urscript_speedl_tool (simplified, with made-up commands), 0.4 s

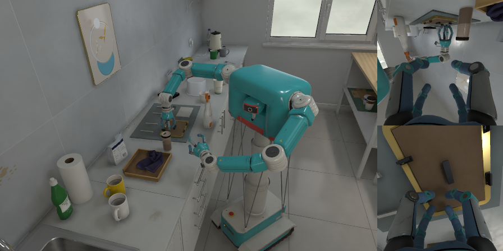R -183 951 1528, -1 100 0, 24 0 -97, 31, tips 0 -23 123, 22 0 123, 0 22 123, -22 0 123. L -10 837 1191, -37 0 93, -66 71 -26, 60, tips 0 37 123, 37 0 123, 0 -37 123, -37 0 123. Base. Camera 1852, -3 53 85, 100 5 0

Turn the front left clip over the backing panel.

right: speedl(in_tool([0.125, 0.043, 0.000, 0.00, 0.00, 1.55]), a=5)
right: rq_move(195)
right: set_thumb([0.000, 0.000, 0.000])
right: set_index([0.000, 0.000, 0.000])
right: set_middle([0.000, -0.003, 0.001])
right: set_ring([0.000, 0.000, 0.000])
left: speedl(in_tool([0.000, 0.000, 0.000, 0.00, 0.00, 0.00]), a=5)
left: rq_move(133)
left: set_thumb([0.000, 0.000, 0.000])
left: set_index([0.000, 0.000, 0.000])
left: set_middle([0.000, 0.000, 0.000])
left: set_ring([0.000, 0.000, 0.000])
set_base([0.000, 0.000, 0.000])
